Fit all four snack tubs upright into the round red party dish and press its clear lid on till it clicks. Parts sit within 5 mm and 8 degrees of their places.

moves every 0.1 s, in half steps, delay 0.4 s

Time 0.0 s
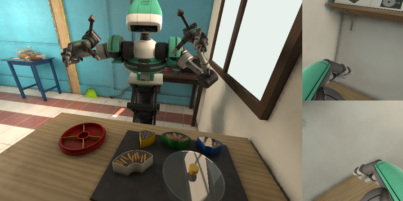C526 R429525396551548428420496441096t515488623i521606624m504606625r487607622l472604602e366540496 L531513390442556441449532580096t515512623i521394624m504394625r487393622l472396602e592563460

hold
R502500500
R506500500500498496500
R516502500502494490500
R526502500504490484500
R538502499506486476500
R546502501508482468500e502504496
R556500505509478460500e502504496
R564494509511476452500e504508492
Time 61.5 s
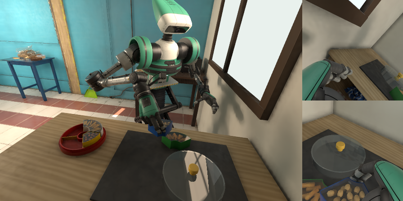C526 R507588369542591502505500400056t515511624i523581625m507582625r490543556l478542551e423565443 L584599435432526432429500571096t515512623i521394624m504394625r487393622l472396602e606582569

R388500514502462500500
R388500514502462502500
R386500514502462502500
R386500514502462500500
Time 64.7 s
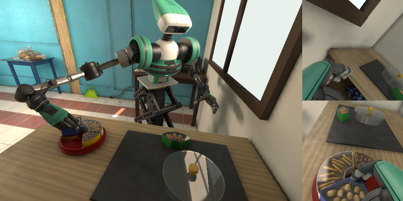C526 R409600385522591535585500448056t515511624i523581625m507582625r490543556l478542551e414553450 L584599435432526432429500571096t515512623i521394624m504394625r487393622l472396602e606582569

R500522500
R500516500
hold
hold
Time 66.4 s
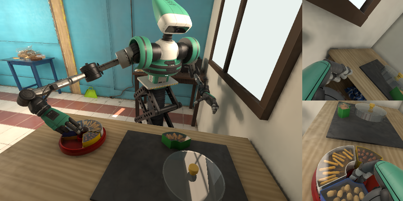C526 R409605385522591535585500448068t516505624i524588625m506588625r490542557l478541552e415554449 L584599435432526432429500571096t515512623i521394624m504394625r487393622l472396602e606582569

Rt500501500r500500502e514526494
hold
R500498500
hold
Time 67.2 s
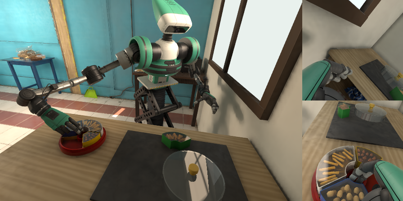C526 R409605385522591535585500448070t515504624i524589625m506590625r490540566l478539560e417558448 L584599435432526432429500571096t515512623i521394624m504394625r487393622l472396602e606582569

R556430493498490502500t500497500e484478516
R582440489498480500500m500502500e490476506
R596460487500472500500e496476490
R598478487500466500500e502478476
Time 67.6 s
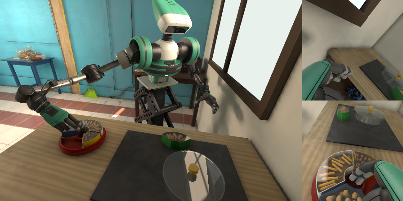C526 R409601385522591535585499448071t515504624i524590625m506590625r490540566l479539560e416557449 L584599435432526432429500571096t515512623i521394624m504394625r487393622l472396602e606582569

R594488487500464498500
R590496485502462498500
R588498485502462498500
R588500487502462498500
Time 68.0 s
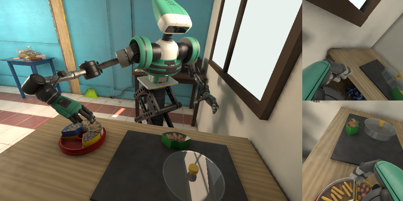C526 R427588382514592537593501463077t515501624i524593625m507593625r490540566l479539560e413552451 L584599435432526432429500571096t515512623i521394624m504394625r487393622l472396602e606582569

R586500487504462498500
R584500487504462500500
R582500485502464500500e555384421
R584500485500464498500e571414427
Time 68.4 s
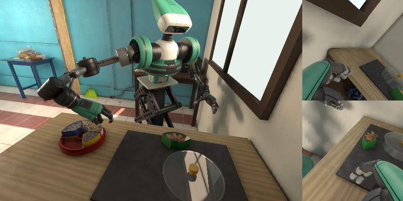C526 R446587379504591541599500490077t515501624i524593625m506593625r490540566l479539560e415545442 L584599435432526432429500571096t515512623i521394624m504394625r487393622l472396602e606582569

R588502485498464498500e579442431
R588500485494462496500
R586500489492462494500
R584500491490464494500
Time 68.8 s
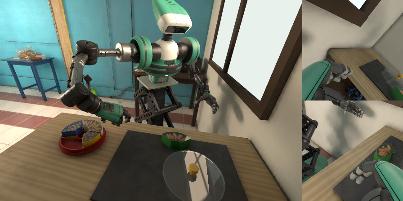C526 R464587376491590542598501518077t515501624i524593625m506593625r490540566l479539560e423524426 L584599435432526432429500571096t515512623i521394624m504394625r487393622l472396602e606582569

R582500489488466492500
R578500489486466490500
R576500491486466488500
R576498491486464488500
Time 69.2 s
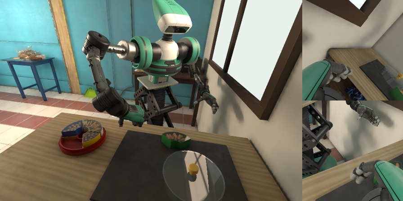C526 R482588373482592535589500545077t515501624i524593625m506593625r490540566l479539560e439515414 L584599435432526432429500571096t515512623i521394624m504394625r487393622l472396602e606582569

R576498491488466486500
R574500491488466486500
R576500489490466486500
R584500487490466486500
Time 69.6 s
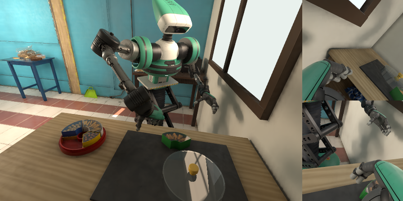C526 R499588370481596521575500566077t515501624i524593625m506593625r490540566l479539560e452513407 L584599435432526432429500571096t515512623i521394624m504394625r487393622l472396602e606582569

R594502487492466488500e576530483
R594506487496474492500e582536489
R564508491498486496500e566522493
R526502498
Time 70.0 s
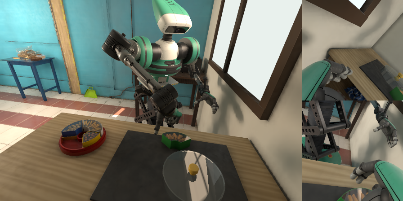C526 R515588367487599509556500583077t515501624i524593625m506593625r490540566l479539560e464513403 L584599435432526432429500571096t515512623i521394624m504394625r487393622l472396602e606582569

hold
R496498500
hold
hold
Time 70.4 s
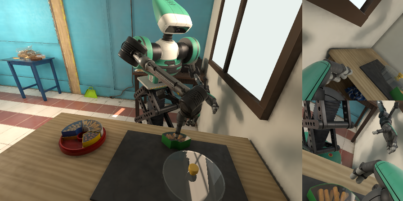C526 R531589365490599505542500591077t515501624i524593625m506593625r490540566l479539560e480518401 L584599435432526432429500571096t515512623i521394624m504394625r487393622l472396602e606582569

R500496500 L500506500
Re492502498 L500516500e492518500
Re486508496 L500524500e488530500
Re484516494 L500532500e488538502
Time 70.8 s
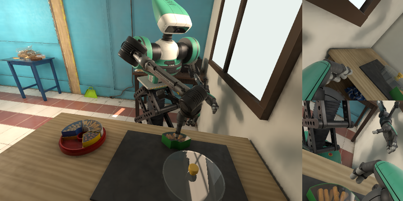C526 R531589365491599504542500591077t515501624i524593625m506593625r490540566l479539560e481518401 L584599435432526432429500571096t515512623i521394624m504394625r487393622l472396602e606582569

Re484514494 L500532500500500500500e490538502
Re484518494 L500538500e492540500
R500498502e484518494 L500534500e492538500
Re488518494 L500526500e492534500
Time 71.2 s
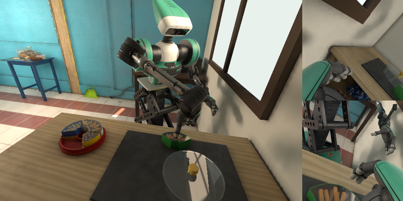C526 R531589365491599504542500591077t515501624i524593625m506593625r490540566l479539560e479519400 L584603435432526432429500571096t515512623i521394624m504394625r487393622l472396602e605585569

R500500500e492516496 L498520502e492528502
Re496512496 L498512500e492518500
L500502500e492508500
hold
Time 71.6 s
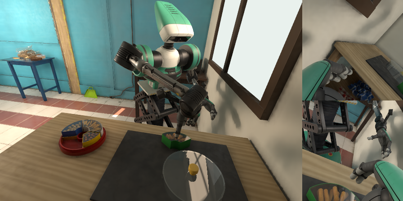C526 R531589365491600504542500591077t515501624i524593625m506593625r490540566l479539560e476523399 L584610435432526432429500571096t515512623i521394624m504394625r487393622l472396602e603594569

hold
hold
hold
R502514506500498500500
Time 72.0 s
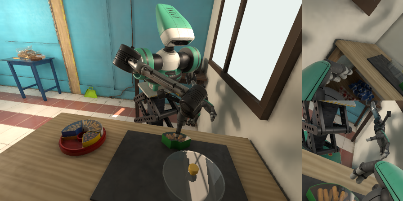C526 R531589365491600504542500591077t515501624i524593625m506593625r490540566l479539560e475525398 L584612435432526432429500571096t515512623i521394624m504394625r487393622l472396602e601598569

R504530514500496498500e492518496
R504544516500494498500e490524496
R504550514498494498500e494526494
R504546508498496498500e498520496
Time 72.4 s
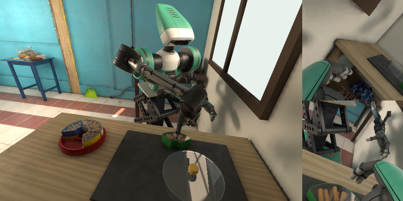C526 R531589365491599504542500591077t515501624i524593625m506593625r490540566l479539560e475525398 L584612435432526432429500571096t515512623i521394624m504394625r487393622l472396602e601598569

R502538504500498498500t500503500i500496500m500497500e504516496
R500532504t500505500i500494500m500495500
R502524502t500505500i500494500m500495500
R500514500t500505500i500494500m500495500
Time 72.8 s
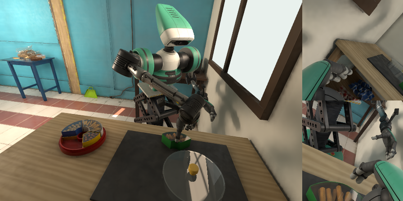C526 R532598368492600503538500592077t515501624i524593625m506593625r490540566l479539560e474529397 L584612435432526432429500571096t515512623i521394624m504394625r487393622l472396602e601598569

Rt500505500i500494500m500495500
Ri500494500m500495500
R500500502t500504500i500495500m500495500
Rt500504500i500495500m500495500
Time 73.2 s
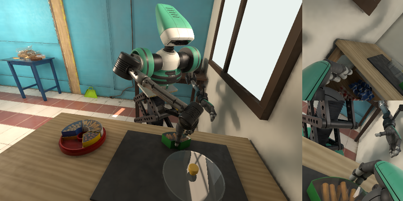C526 R533604368492600503538500592068t515505624i524588625m506589625r490540566l479539560e474532397 L584612435432526432429500571096t515512623i521394624m504394625r487393622l472396602e601598569

Rt500499500i500500501m500495500
Ri500501500m500495500
Rt500506500i500497500m500498500
Rt501518499i499492499m500495499r500500498l500500498
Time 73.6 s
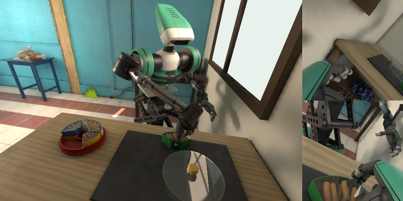C526 R532605368492600503538500592058t515509624i524581625m506582625r490540566l479539560e474533397 L584612435432526432429500571096t515512623i521394624m504394625r487393622l472396602e601598569

Rt502528496i499487498m500490497r500500497l501500497
Rt502528496m500488497
R500498500t502528495i499485498m499487496r500500497l501501497
R500496500r500500497
R500490500l500500498
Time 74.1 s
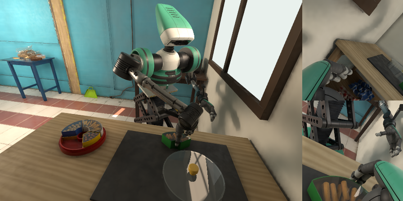C526 R532605368492600503538500592055t515510625i524580625m506580626r490540565l478539559e474533397 L584612435432526432429500571096t515512623i521394624m504394625r487393622l472396602e601598569

R500482500m500487497r500500497l500500498
R500476500
R500470502t501528495r500501497l500501498
R500470502
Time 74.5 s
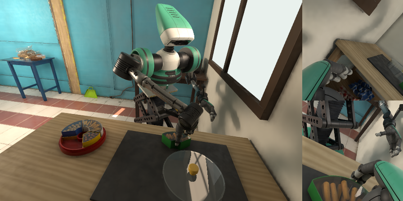C526 R532605368492600503538500592054t515511624i524580625m506579625r490540561l479540555e474533397 L584612435432526432429500571096t515512623i521394624m504394625r487393622l472396602e601598569

R500480500
Rr499501498l500501498
hold
hold
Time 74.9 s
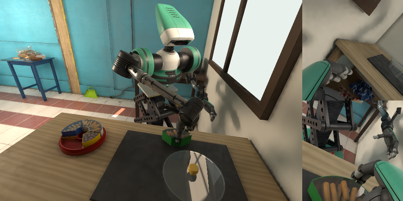C526 R532600368492600503538500592054t515511624i524580625m506580625r490540559l479540553e474531397 L584612435432526432429500571096t515512623i521394624m504394625r487393622l472396602e601598569

Rr500502499
R500496500 L500496500
R500484502498500500500e498492504 L500484500e496492500
R500464502e496478508 L500466500498500498500e492476502
R500450502e502466510 L498452502e490464502
R500450502e506466510 L498454504e488462500
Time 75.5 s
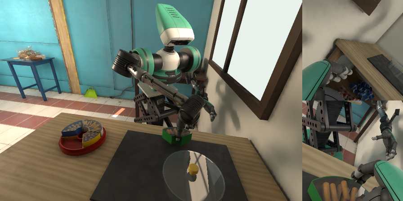C526 R533598368492600503538500592054t515511624i524580625m506580625r490542556l478542551e473530397 L584612435432526432429500571096t515512623i521394624m504394625r487393622l472396602e601598569

R500464502e510470510 L500464502e490464500
R500480498e510478508 L500478500502500502500e494472498
R500498498e510492502 L500496498e496488498
hold
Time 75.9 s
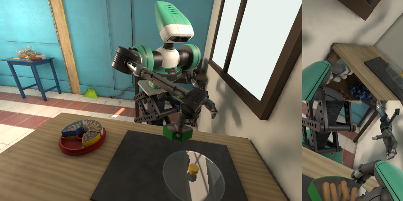C526 R533593368492600502538501592054t515511624i524580625m506580625r490543556l478542551e473526399 L584607434432526432429501571096t515512623i521394624m504394625r487393622l472396602e600594569

R500500500500500500500
R500496500
hold
R492496500
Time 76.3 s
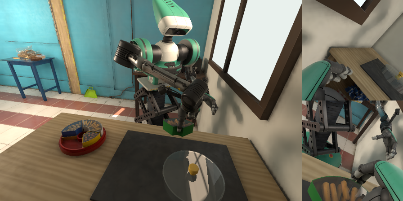C526 R532586368492600503538500592054t514511624i524580625m506580625r490543556l478542551e475521400 L584601435432526432429500571096t515512623i521394624m504394625r487393622l472396602e598588569

R474498500500504500500t503528495
R452498499500510500500
R434498499502522500500
R428498499502532500500
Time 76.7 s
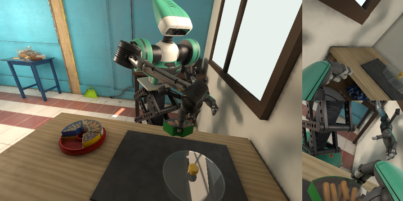C526 R532587368492600503538500592054t515511624i524580625m506580625r490543556l478542551e475521400 L584601435432526432429500571096t515512623i521394624m504394625r487393622l472396602e598588569

R434500499500538500500e426484521
R446498499500538500500
R456498501500538500500
R460500501500538502500
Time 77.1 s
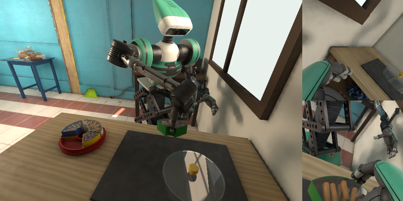C526 R526587368492600503543501590054t515511624i524580625m506580625r490543556l478542551e466521401 L584601435432526432429500571096t515512623i521394624m504394625r487393622l472396602e598588569

R460498499502540502500
R460498499502540500500
R462498501500538500500
R462498501500538500500
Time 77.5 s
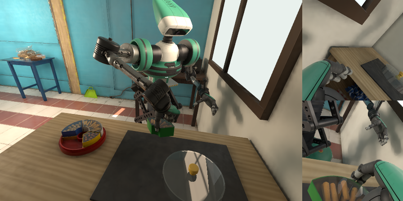C526 R513587368494600505565500576054t515511625i524580625m506580625r490543556l478542551e451519406 L584601435432526432429500571096t515512623i521394624m504394625r487393622l472396602e598588569

R462498499500538500500
R462500499500538500500
R462500501500538502500
R462498501500540502500
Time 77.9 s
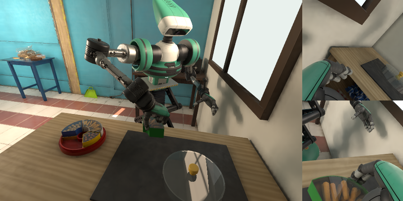C526 R503587368495600508586500551054t515511625i524580625m506580625r490543556l478542551e439521413 L584601435432526432429500571096t515512623i521394624m504394625r487393622l472396602e598588569

R462498499500540500500
R462498499500538500500
R462498501500538500500
R462498499500538502500
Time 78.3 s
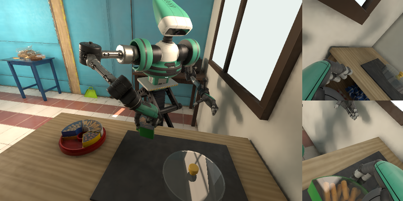C526 R495587368498600509597500525054t515511625i524580625m506580625r490543556l478542551e428525421 L584601435432526432429500571096t515512623i521394624m504394625r487393622l472396602e598588569

R462500499500538502500
R462498499500538500500
R462498501500538500500e479534548
R462500501500538500500
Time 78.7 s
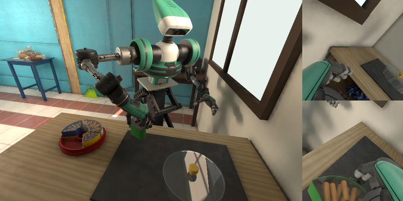C526 R487587367501600510600500496054t515511625i524580625m506580625r490543556l478542551e419534431 L584601435432526432429500571096t515512623i521394624m504394625r487393622l472396602e598588569

R462500501502538502500
R462498499500540500500
R464498499500540500500
R462500499500538500500
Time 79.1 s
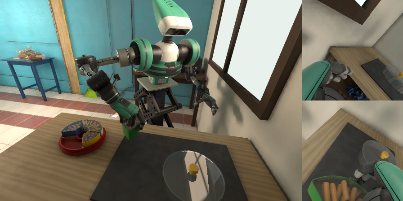C526 R478587367504599510595500468054t515511625i524580625m506580625r490543556l478542551e414543441 L584601435432526432429500571096t515512623i521394624m504394625r487393622l472396602e598588569

R462500499500538502500
R462500501500538502500
R462498501502538500500e494508532
R462498499500538500500e494504532
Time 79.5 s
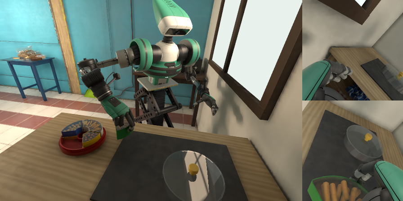C526 R470587367506599509581500442054t515511625i524580625m506580625r490543556l478542551e412549450 L584601435432526432429500571096t515512623i521394624m504394625r487393622l472396602e598588569

R462500499500540500500
R462500501500540500500
R462498501500538500500
R462498499500538502500
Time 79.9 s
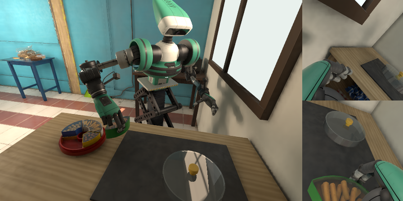C526 R462587367509599507562500421054t515511625i524580625m506580625r490543556l478542551e411552458 L584601435432526432429500571096t515512623i521394624m504394625r487393622l472396602e598588569

R462498499502538502500
R462500499502540500500
R462500501500540500500
R462500501500538500500e506522514
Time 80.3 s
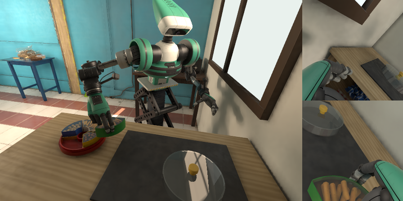C526 R455587367511599505540500408054t515511625i524580625m506580625r490543556l478542551e410554464 L584601435432526432429500571096t515512623i521394624m504394625r487393622l472396602e598588569

R462498499500538500500e506520510
R468498498500534502500e504512506
R482498500500518502500
hold
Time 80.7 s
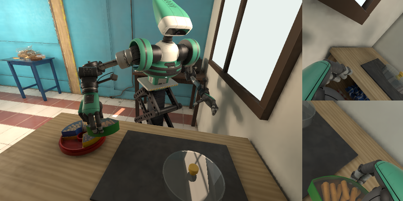C526 R446587367512599502509501400054t515511625i524580625m506580625r490543556l478542551e410555468 L584601435432526432429500571096t515512623i521394624m504394625r487393622l472396602e598588569

R500500500500500500500
hold
R496498500500506500500
R480498500500520500500
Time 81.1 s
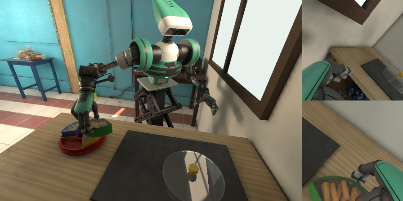C526 R439587367512599499487501401054t515511625i524580625m506580625r490543556l478542551e411558470 L584601435432526432429500571096t515512623i521394624m504394625r487393622l472396602e598588569

R466498500500534500500
R460500501500540500500
R458500499500540500500
R452502499500538500500
R444504499500538500500e498494500
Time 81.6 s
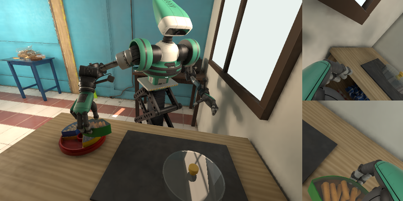C526 R438587367512599499483501401054t515511625i524580625m506580625r490543556l478542551e411559470 L584601435432526432429500571096t515512623i521394624m504394625r487393622l472396602e598588569

R432506499500534502500
R430510497500528502500
R444516499500516500500
R466516498500506500500
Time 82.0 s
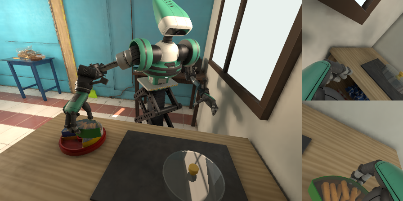C526 R428587367512599495453501412054t515511625i524580625m506580625r490543556l478542551e412560471 L584601435432526432429500571096t515512623i521394624m504394625r487393622l472396602e598588569

R486508500
hold
hold
hold
